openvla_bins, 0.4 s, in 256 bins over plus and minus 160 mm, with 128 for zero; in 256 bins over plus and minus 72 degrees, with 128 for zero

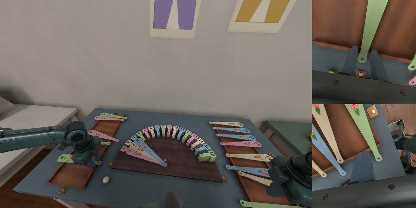R 383 290 343, 1 83 56, -36 52 -77, 0. L -291 273 498, 0 83 56, 12 -56 82, 25. Base. Camera 536, 0 -83 -56

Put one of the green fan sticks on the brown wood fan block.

128 128 128 128 128 128 0 128 129 129 128 128 128 0 128 128 128
